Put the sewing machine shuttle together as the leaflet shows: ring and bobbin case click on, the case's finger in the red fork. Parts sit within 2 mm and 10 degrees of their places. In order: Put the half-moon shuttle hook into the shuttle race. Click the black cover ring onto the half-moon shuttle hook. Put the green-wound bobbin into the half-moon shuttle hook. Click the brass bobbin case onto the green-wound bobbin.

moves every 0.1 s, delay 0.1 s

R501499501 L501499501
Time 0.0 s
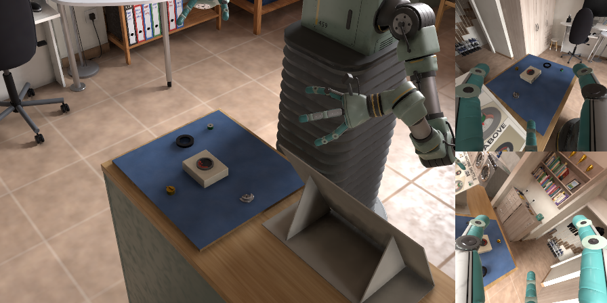C541 R479673606480516403405473515142t500418647i571541647m429541647e478711712 L556716534409537519502459591142t500582647i571459647m429459647e649749542

B501501504
B502504515
B504507529
B505510543
B507514555
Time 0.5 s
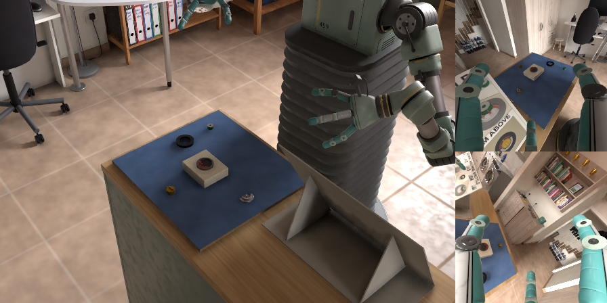C541 R482673597486516402404473510142t500418647i571541647m429541647e476711705 L562715530408537513497459591142t500582647i571459647m429459647e654749542

B508516565
R503498499 B508518571
B508518573
B509518573
B509517569
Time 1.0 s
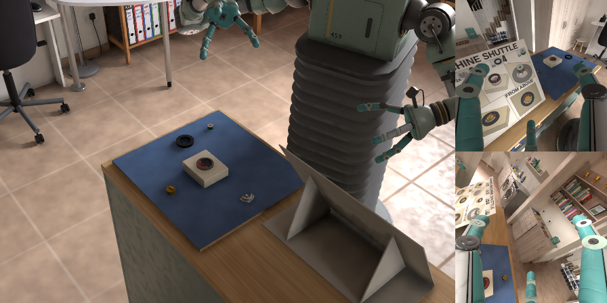C541 R502673558510516402405473485142t500418647i571541647m429541647e468711664 L596716514407537490474459587142t500582647i571459647m429459647e680749549

B508516562
B506513553
B505510541
B503506526
B501503512
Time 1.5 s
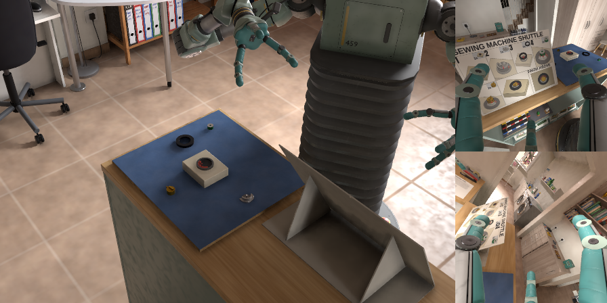C541 R524673533530516406410473467142t500418647i571541647m429541647e470711627 L625716508411536472457458580142t500582647i571459647m429459647e702749560

L498498502
hold
hold
hold
hold
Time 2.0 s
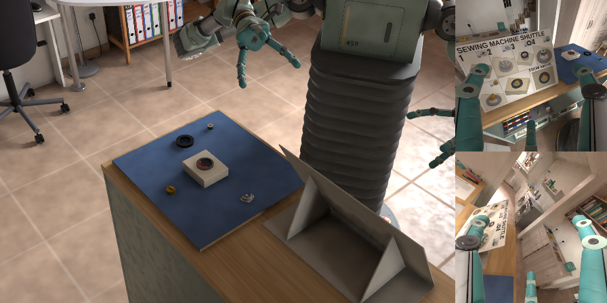C541 R524673532531516406410473466142t500418647i571541647m429541647e470711623 L626716509412537471456459580142t500582647i571459647m429459647e704749562

hold
hold
hold
hold
hold
hold
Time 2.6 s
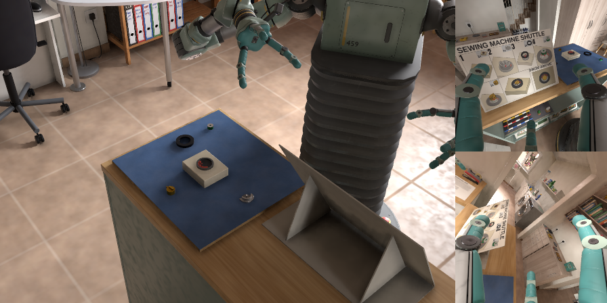C541 R524673532531516406410473466142t500418647i571541647m429541647e470711623 L626716508412537471456459580142t500582647i571459647m429459647e704749561

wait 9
R500500501501501496500t500507500i494496500m506496500
R499503500503502493500t500512500i490494500m510494500
R499507499507504488500t500511500i490494500m510494500
R498510497511506485500t500509499i491495499m509495499
R498513497515508484500t500506500i491495500m509495500
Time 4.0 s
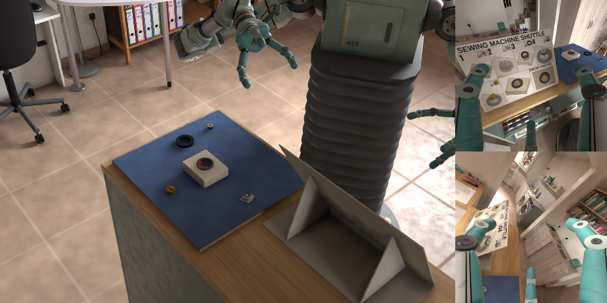C541 R524674531530518406407483467124t500430647i561535647m439535647e471712623 L626716509412537471456459580142t500582647i571459647m429459647e704749561

R497516497517510485500t500505500i490495500m510495500
R497518497519511488500t500506500i490494500m510494500
R497519497520512490500t500507500i490494500m510494500
R498520497520514493500t500508500i490494500m510494500
R498521497519515494500t500508500i490494499m510494499
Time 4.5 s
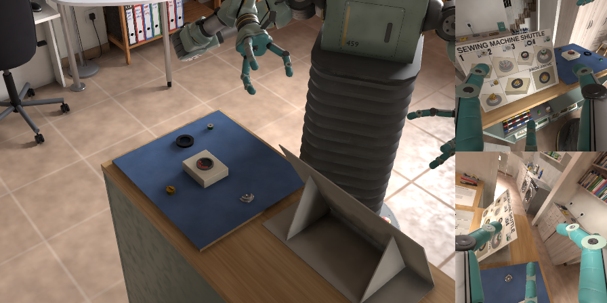C541 R522682530521536409402507480096t500440647i546527647m454527647e470708618 L626716508412537471456459580142t500582647i571459647m429459647e703749561

R498523497519516496500t500508500i490494495m510494495
R498524498519516496500t500508500i490494491m510494491
R498525498518517497500t500509500i488493487m512493487
R498527497517518498500t500511496i490494490m510494490
R498529497516519499500t500512492i490495494m510495494
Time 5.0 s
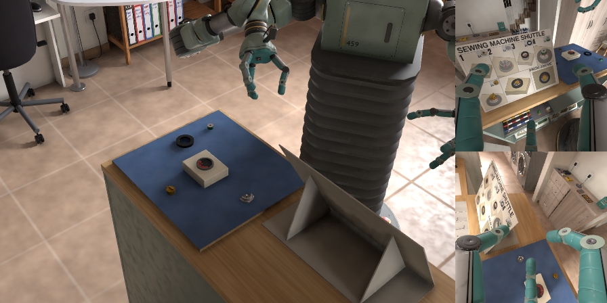C541 R521693528505558419401516505061t500453647i529517636m471517636e470700608 L626716508412537471456459580142t500582647i571459647m429459647e704749561

R498532497515520499500t500512489i497499498m503499498e505478476
R498535496514521499500t500512490i496498500m504498500e503476479
R497539496512522498500t500510493e502471484
R497543496509522496500t500508496e501471489
R496547496505521494500t500502501i497498499m503498499e499475495
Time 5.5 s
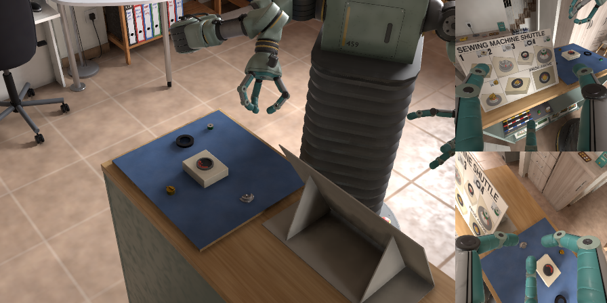C541 R519708526485573434408514536038t500471633i522513633m478513633e472691599 L627716508412537471456459580142t500582647i571459647m429459647e704749561

R495551497502520491500t500502500i489493493m511493493e499479499
R494554497500519488500t500498500i500500499m500500499e498486502
R494552497501517486500t500505498i499500500m501500500e499495502
R495551497505516485500t500502499i506504503m494503503
R496546496510514485500
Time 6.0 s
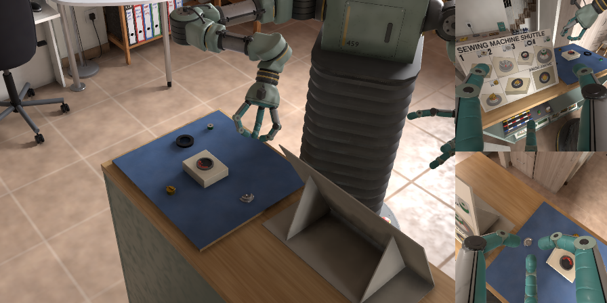C541 R517729524479578441424524560030t500475633i518511631m482511631e472683598 L627716508412537471456459580142t500582647i571459647m429459647e704749562

R497542496514513485500
R497538495516512486500m499501501
R497535496518511487500
R497533496519510488500
R497532496520510489500
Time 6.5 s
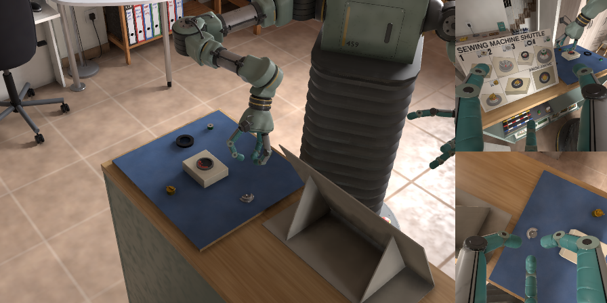C541 R516747523487592462441523577034t500475632i522513632m478512633e473689595 L626716508412537471456459580142t500582647i571459647m429459647e704749561

R497532495520510490500
R497533495520509491500
R497532495519508492500
R498532495516507493500
R498529496512506495500
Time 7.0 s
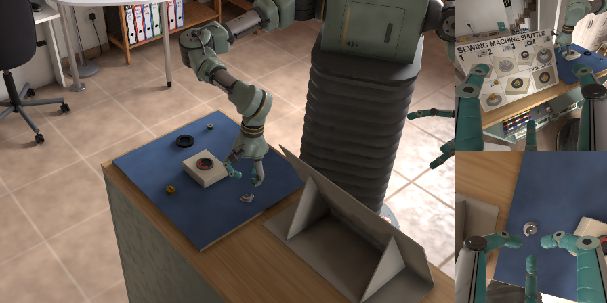C541 R515761521496600491454506588034t500475632i522513632m478513633e479694587 L627716508412537471456459580142t500582647i571459647m429459647e704749561

R498525496507505497500
R499516498504503499500
hold
hold
hold
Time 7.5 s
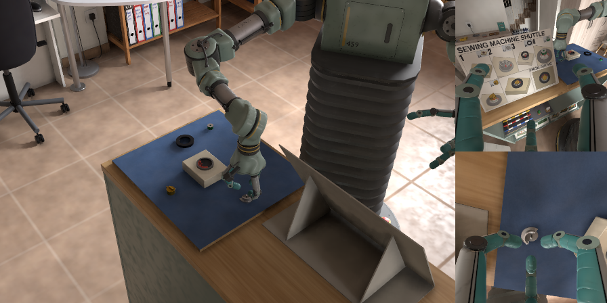C541 R514769520500600500459500591034t500475632i522513632m478513633e483699582 L627716508412537471456459580142t500582647i571459647m429459647e704749561

hold
hold
hold
R500497502
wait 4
R500507501
R500515501
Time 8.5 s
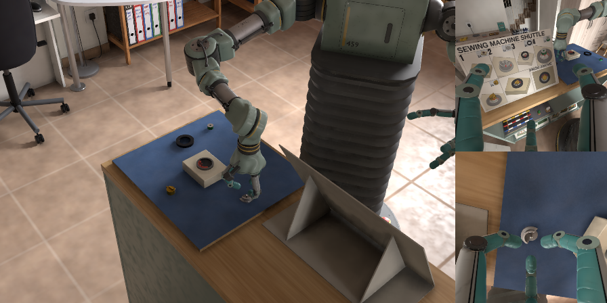C541 R514769520500600500459500591034t500475632i522513632m478513633e483699582 L627716508412537471456459580142t500582647i571459647m429459647e704749561

R501520502
R500520502
R500515501
R500511501
hold
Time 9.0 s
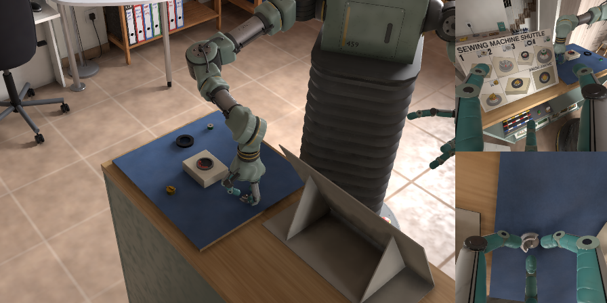C541 R514775520500600500459500591034t500475632i522513632m478513633e484702582 L627716508412537471456459580142t500582647i571459647m429459647e704749561

hold
hold
Rt500504501i497498501m504498500
Rm504497500
Rt500504501i496497500m504497500
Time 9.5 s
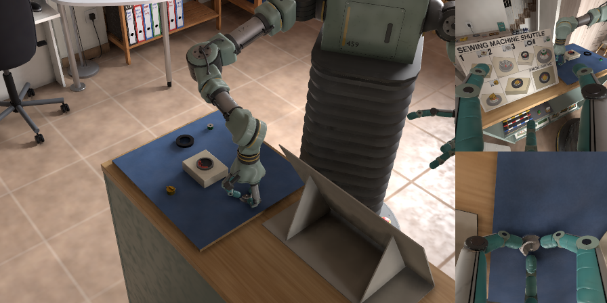C541 R514777520500600500459500591031t500477632i521512633m480512633e484703582 L627716508412537471456459580142t500582647i571459647m429459647e704749561

Rt500498501i495497500m505497500
Ri495497500m505497500
Ri496497500
Ri495497500m505497500
Ri495497500m505497500
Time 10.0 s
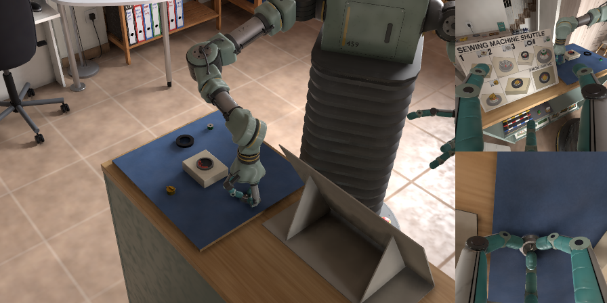C541 R514777520500600500459500591021t500477632i515508633m486508633e484703582 L627716509412537471456459580142t500582647i571459647m429459647e704749561

Ri495498500m505497500
Ri495497500m505497500
Ri495497500m505497500
Ri495497500m505497500
Rt500501501i499499499m501499499
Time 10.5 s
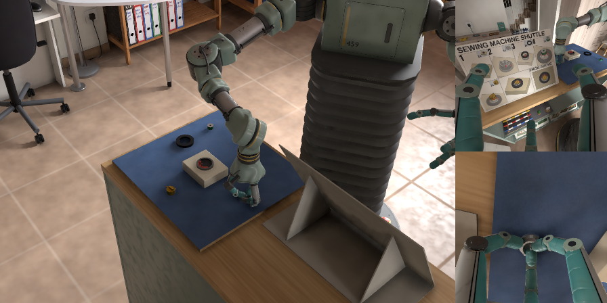C541 R514777520500600500459500591011t500477632i508505634m493505634e484703582 L627716508412537471456459580142t500582647i571459647m429459647e704749561

Rt500504499i497498496m503497496
Rt500505499i495497495m505497495
Ri495497496
R500497502
R500494502
R499488502500499500500
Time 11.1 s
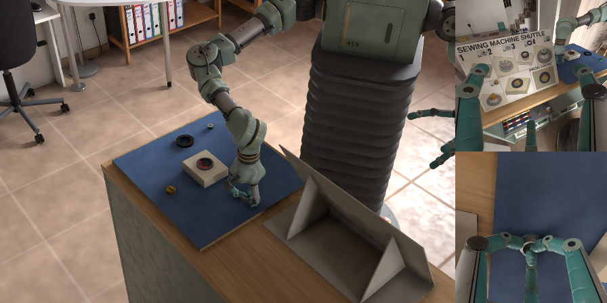C541 R514777520500600500459500591010t500479632i508505633m493505633e484703582 L627716508412537471456459580142t500582647i571459647m429459647e704749561

R497479504500498500500
R492471508500496500500
R483464517500492500500
R472462526500488499500
R462468534500485499500
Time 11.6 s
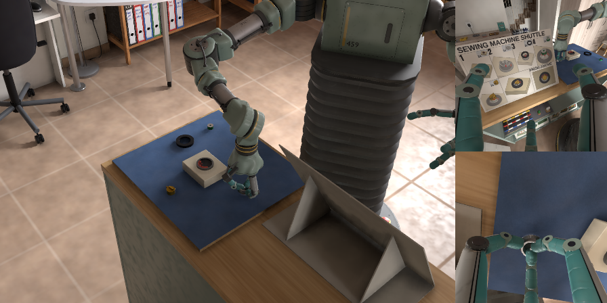C541 R512769522500600500455500589010t500479632i508505633m493505633e481698585 L627716508412537471456459580142t500582647i571459647m429459647e704749561

R457476539500484500500
R456486540500482500500
R458493539500481500500
R462498534500479500500
R468502530501478500500
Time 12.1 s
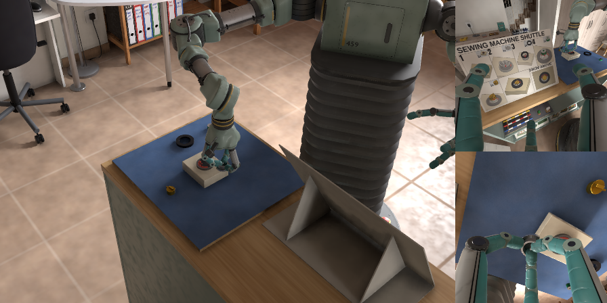C541 R495760537500600499436500577010t500479632i508505633m493505633e471690602 L626716509412537471456459580142t500582647i571459647m429459647e704749561

R475504523501477500500t500504498i496497497m504497497
R481504518500476500500
R488504512500476500500
R493503508500476500500
R497502504500476500500
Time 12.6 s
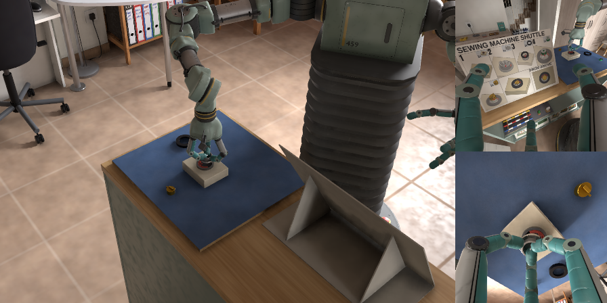C541 R485762546500600500415500552010t500479632i508505633m493505633e467688613 L626716508412537471456459580142t500582647i571459647m429459647e704749561

R498501503500475501500
R499500502500472501500
R500499501500467500500
R501499501500460500500
R501499501500454500500
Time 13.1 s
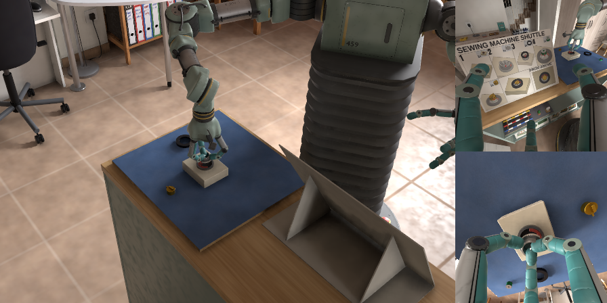C541 R484763547500600500401500517010t500479632i508505633m493505633e467687613 L626716508412537471456459580142t500582647i571459647m429459647e704749561

R501499501500450500500
R501499501500450500500
R501498500500456500500
R501498500500465500500t500504497i497498498m503497497
R501498501500478500500
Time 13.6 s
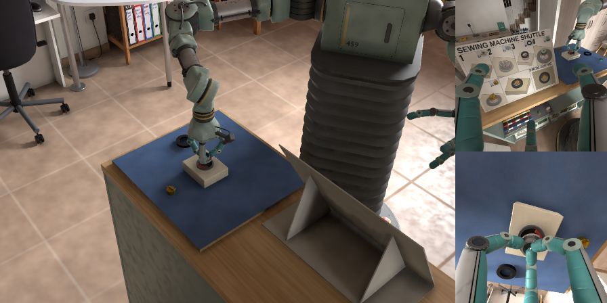C541 R484763547500600500412500453010t500479632i508505633m493505633e467685613 L626716508412537471456459580142t500582647i571459647m429459647e704749561

hold
hold
hold
hold
hold
R501501501498499503500
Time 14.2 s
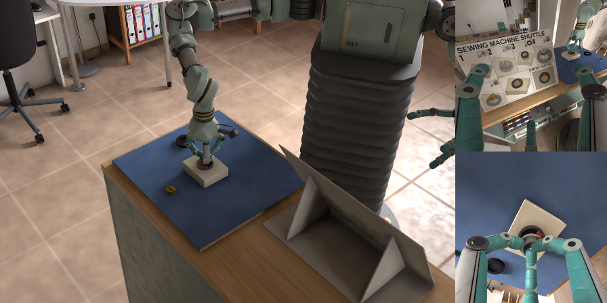C541 R484763547500600500423500437010t500479631i508505633m493505633e467685613 L626716508412537471456459580142t500582647i571459647m429459647e704749561

R501504502496499505500
R502506502494498508500
R502506502493499509500
R502505502494499507500
R501504501496500504500
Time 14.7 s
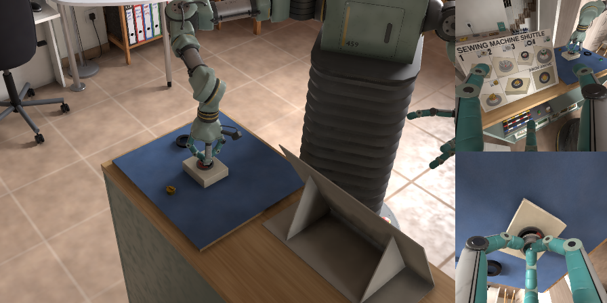C541 R484765547491599494424489436010t500479631i508505633m493505633e467685614 L626716509412537471456459580142t500582647i571459647m429459647e704749561

R500502500
R500502500
R501502500
R502501501
R502501502t500503500i495497497m505497497
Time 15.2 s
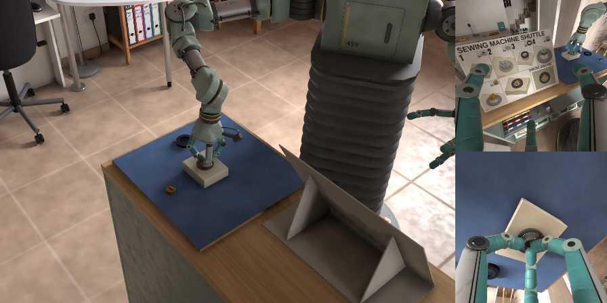C541 R484767547489599491424486436006t500481630i507504632m494503631e467686615 L626716508412537471456459580142t500582647i571459647m429459647e704749561

R501502502501500499500i496498498m504499498
R500503501504500496500t500501501m503499499
R500499501500500500500m504500499
Rt500501500i496499499m505500499
hold
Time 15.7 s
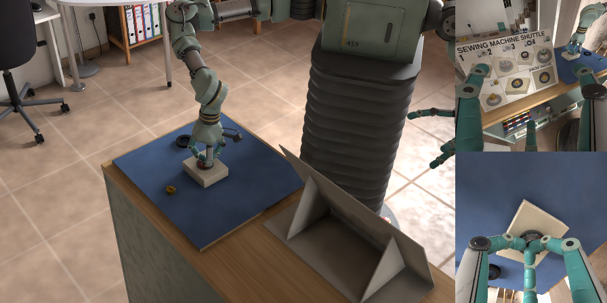C541 R484767547491599493424488436004t500482631i506502631m494501631e467687614 L627716509412537471456459580142t500582647i571459647m429459647e704749561

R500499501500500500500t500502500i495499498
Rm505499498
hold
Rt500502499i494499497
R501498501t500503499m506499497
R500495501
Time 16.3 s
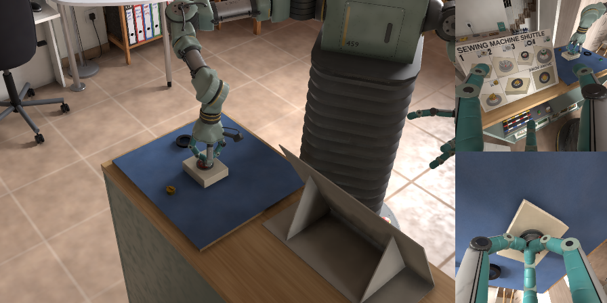C541 R484767547490599492424487436003t500483632i507501632m495500632e467686615 L627716509412537471456459580142t500582647i571459647m429459647e704749561

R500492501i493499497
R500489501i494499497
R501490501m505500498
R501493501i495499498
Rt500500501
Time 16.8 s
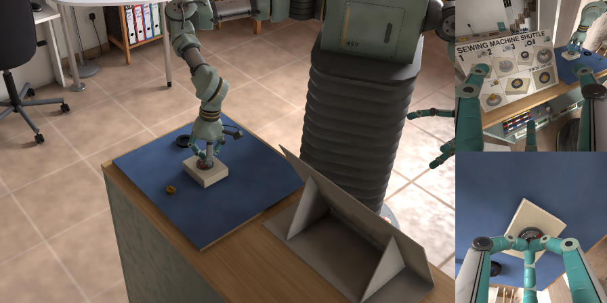C541 R484764547490599492424487436002t500485631i506501633m495500632e466685615 L626716508412537471456459580142t500582647i571459647m429459647e704749561

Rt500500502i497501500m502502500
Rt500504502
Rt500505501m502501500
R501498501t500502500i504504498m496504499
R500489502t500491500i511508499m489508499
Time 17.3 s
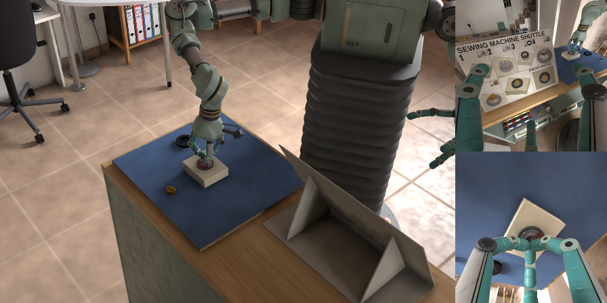C541 R484764547490599492424488436000t500489633i506503634m494502634e466685615 L626716508412537471456459580142t500582647i571459647m429459647e704749561

R500478503t500482501i518511499m482512499
R497470510496503504500t500479503i523513506m477514506
R494468517491506508500t500482507i520511509m480512509
R491474523487509512500t500488507m486508508
R490481525484510514500
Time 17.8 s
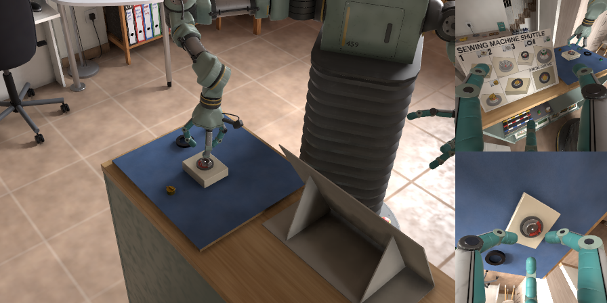C541 R483755550485598487423480440055t500465638i531518640m469518639e465682620 L626716508412537471456459580142t500582647i571459647m429459647e704749561

R490488526483512513500
R490492527483513512500t500499501
R489496528484514509500
R488498528485514506500
R487501529487515502500
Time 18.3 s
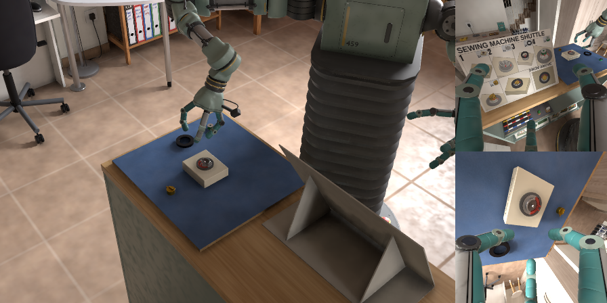C541 R478751560465589470419456461063t500461642i535520642m465520642e464682636 L626716509412537471456459580142t500582647i571459647m429459647e704749561

R486504532491516496500t500499500
R485506532496517491500
R485508529502516486500
R486509525506514483500
R488511521509513481500
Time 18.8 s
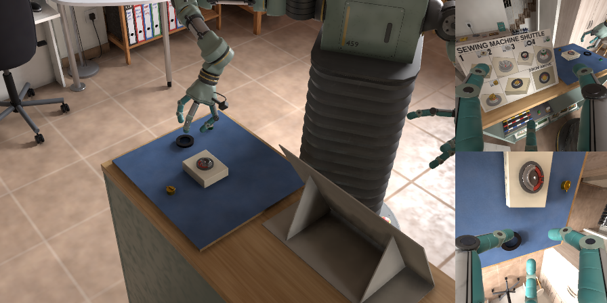C541 R471754573466590472409461484064t500460642i535520642m465520642e466682651 L626716509412537471456459580142t500582647i571459647m429459647e703749561

R490512518511511481500
R491513516512510481500
R492515514513509482500
R493516512512508483500
R495518509510507486500
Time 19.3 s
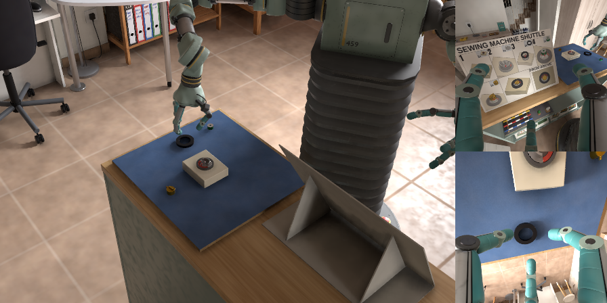C541 R468760580488599490401488494064t500460642i535520642m465520642e466682653 L626716508412537471456459580142t500582647i571459647m429459647e703749561

R496519507508505490500
R498518505505503494500
hold
R501505502501501499500
hold
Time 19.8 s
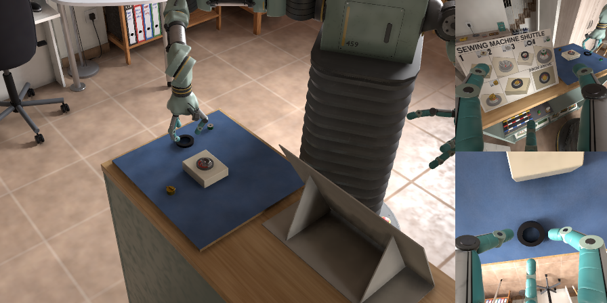C541 R466767582500600500400500499064t500460642i535520642m465520642e466683649 L626716508412537471456459580142t500582647i571459647m429459647e703749561

R501499501
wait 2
R501505500
R501513500
R501519500
R500519501
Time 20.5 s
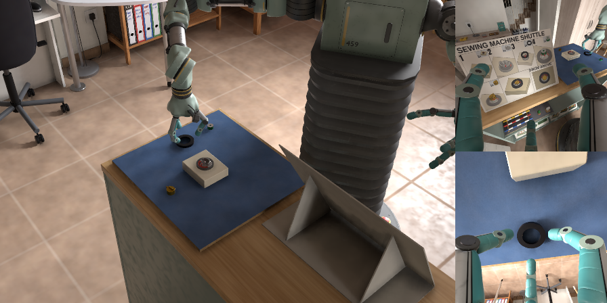C541 R466769582500600500400500500064t500460642i535520642m465520642e465684648 L626716509412537471456459580142t500582647i571459647m429459647e704749561

R501516501
R501511501
R501507501
hold
hold
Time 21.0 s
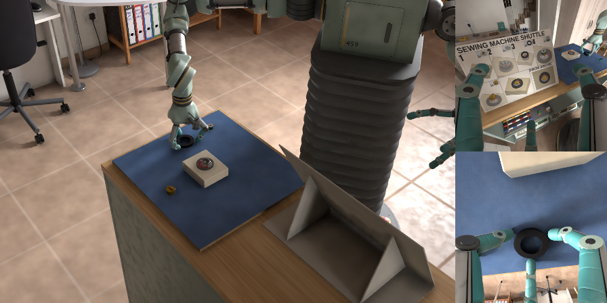C541 R466775582500600500400500500064t500460642i534520642m465520642e465685646 L626716509412537471456459580142t500582647i571459647m429459647e703749561

Rm500500501
Rt500499501i501501501
hold
Rt500503498i496498495m505497495
R500503501t500505496i498499500m503498500
R500503501t500506498i494496498m507496498
R499502501t500510497i491495498m509494498
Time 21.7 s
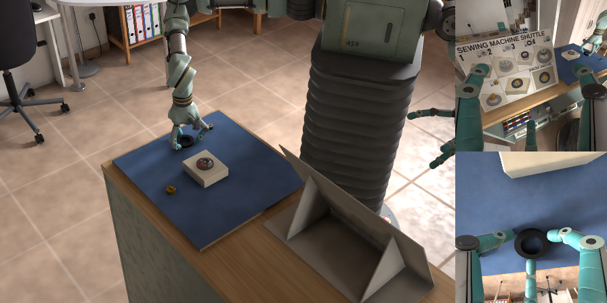C541 R467776582501600500400501500059t500461640i532518639m468519639e465685645 L626716509412537471456459580142t500582647i571459647m429459647e703749561

R501503501t500508498i489494497m512494497
R501503501i490495497
R501504501i491495497m510495497
Rt500506498
R501503501
R501502501
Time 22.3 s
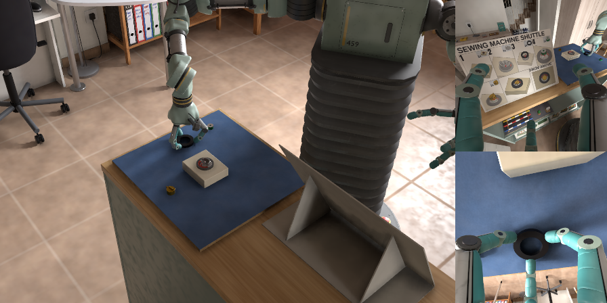C541 R466776582500600500400500500052t500466639i530516639m470517639e465685645 L627716509412537471456459580142t500582647i571459647m429459647e703749561

R501500501
R501496501
R501490500
R503480497
R506470491
R512462480
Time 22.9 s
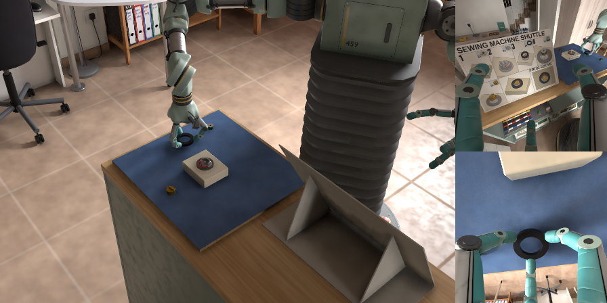C541 R467773582500600500400500500052t500466639i530516639m470517639e465685646 L626716508412537471456459580142t500582647i571459647m429459647e703749561

R518461468
R523467456
R526475450
R528485446
R527492447m508494497
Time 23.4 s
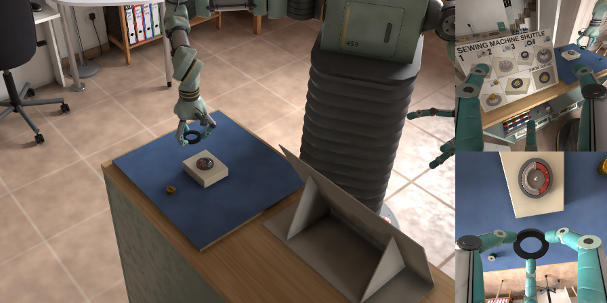C541 R474760567500600500400500500052t500466639i530516639m470517639e464684636 L626716508412537471456459580142t500582647i571459647m429459647e704749561

R526499452e505501446
R522503460e507503451
R517506470
R512507479
hold
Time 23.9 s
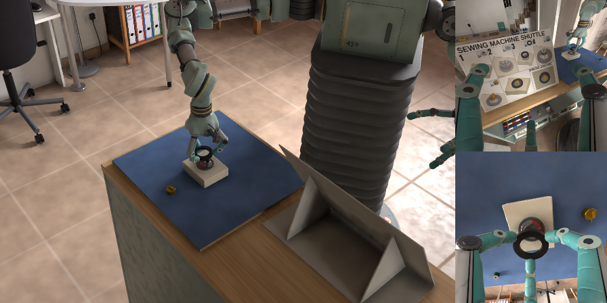C541 R483761549500600500400500500052t500466639i530516639m470516639e466685617 L626716508412537471456459580142t500582647i571459647m429459647e704749561

hold
hold
hold
R501500500
R500502500501500501500
R500504499501500502500
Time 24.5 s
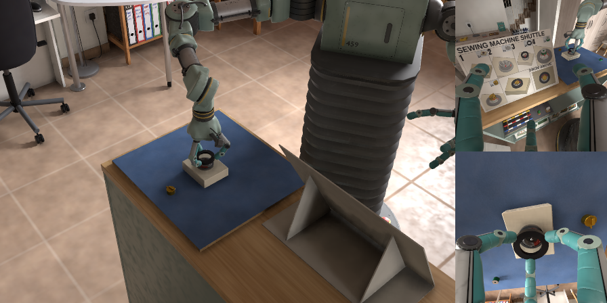C541 R484762547500600500400500500052t500466639i530516639m470516639e467686613 L626716509412537471456459580142t500582647i571459647m429459647e704749561

R501505500
R501505501
R501505501
R501505501
R501505501
